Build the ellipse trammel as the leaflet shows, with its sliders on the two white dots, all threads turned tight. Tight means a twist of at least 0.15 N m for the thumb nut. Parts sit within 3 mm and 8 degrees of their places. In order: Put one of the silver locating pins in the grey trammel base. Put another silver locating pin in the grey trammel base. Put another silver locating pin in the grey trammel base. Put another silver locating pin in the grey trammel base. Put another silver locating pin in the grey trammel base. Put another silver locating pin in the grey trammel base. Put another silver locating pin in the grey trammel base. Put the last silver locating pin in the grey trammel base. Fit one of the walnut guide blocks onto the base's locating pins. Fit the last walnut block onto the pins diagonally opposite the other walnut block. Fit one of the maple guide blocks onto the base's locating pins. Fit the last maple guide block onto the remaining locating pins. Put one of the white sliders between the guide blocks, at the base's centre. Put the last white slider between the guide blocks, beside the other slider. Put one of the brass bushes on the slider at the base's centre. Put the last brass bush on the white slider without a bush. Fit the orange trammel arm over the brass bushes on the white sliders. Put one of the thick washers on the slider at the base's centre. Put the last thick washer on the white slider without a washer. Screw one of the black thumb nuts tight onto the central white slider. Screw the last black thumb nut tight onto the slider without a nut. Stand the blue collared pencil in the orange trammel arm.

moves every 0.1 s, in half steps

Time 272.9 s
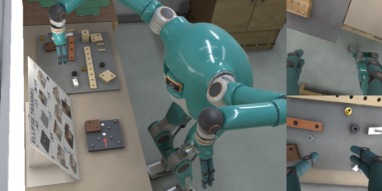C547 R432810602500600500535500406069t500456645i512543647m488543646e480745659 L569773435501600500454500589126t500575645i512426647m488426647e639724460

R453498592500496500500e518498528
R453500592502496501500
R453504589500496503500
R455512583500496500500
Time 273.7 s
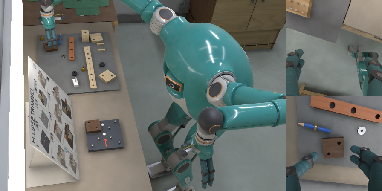C547 R416817633500600500540500408069t500456645i512543647m488543646e483749666 L569773435501600500454500589126t500575645i512426647m488426647e639724460

R500518500
hold
hold
R500500500
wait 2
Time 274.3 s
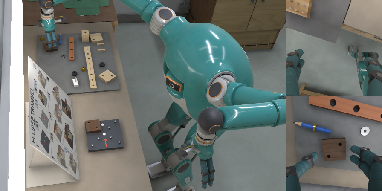C547 R416820633500600500539500408069t500456645i512543647m488543646e483750666 L569773435501600500454500589126t500575645i512426647m488426647e639724460

R500514500500498500500
R501526498
R501528498
R502522501
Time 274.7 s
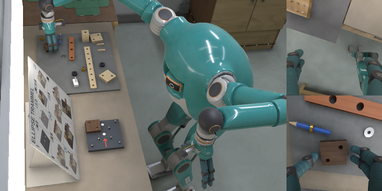C547 R416825633500600500540500408069t500456645i512543647m488543646e482751665 L569773435501600500454500589126t500575645i512426647m488426647e639724460

hold
R500504500
Rt500504500i500496500m500496500
R500500500t500505500i500495500m500495500
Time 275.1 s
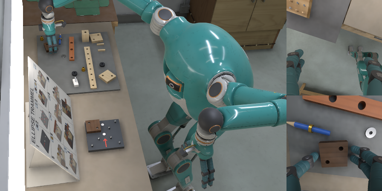C547 R416826633500600500540500409068t500457645i512543647m488542646e482752665 L569773435501600500454500589126t500575645i512426647m488426647e639724460

Rt500505500i500495500m500495500
Rt500505500i500495500m500495500
Rt500505500i500495500m500495500
Rt500505500i500495500m500495500
Rt500499500i500495500m500500501
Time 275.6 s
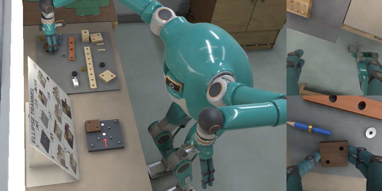C547 R416825633500600500540500408056t500462646i512535647m488536647e482752665 L569773435501600500454500589126t500575645i512426647m488426647e639724460

Rt500503500i500498500m500498500
Rt500510498i500493499m500493499
Rt500518497i500489498m500488498
Rt500518496i500488498m500487498
Rt500518496i500486497m500486497
Rm500485497
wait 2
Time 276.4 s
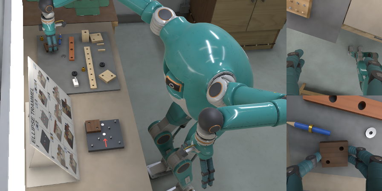C547 R416826633500600500540500408052t500465645i512535647m488535646e482752665 L569773435501600500454500589126t500575645i512426647m488426647e639724460

R500490500
R500478500
R502464494
R509456487
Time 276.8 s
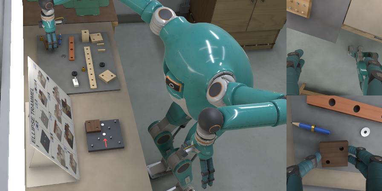C547 R416820632500600500540500408052t500465645i512535647m488535646e483750666 L569773435501600500454500589126t500575645i512426647m488426647e639724460

R523458464500502500500e507478501
R537466442
R547478424500502500500
R555488418500504500500
